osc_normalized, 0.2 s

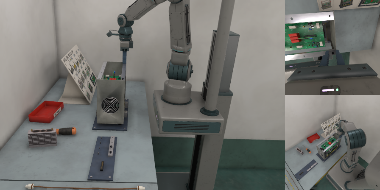R 342 -182 263, 0 -10 -100, 0 -100 10, 22. Base. Camera 321 1250 639, -6 -92 -38, -100 4 6

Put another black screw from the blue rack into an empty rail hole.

[-0.010, -0.009, 0.043, 0.069, -0.003, 0.000, 0.60, 0.000, 0.000, 0.000]
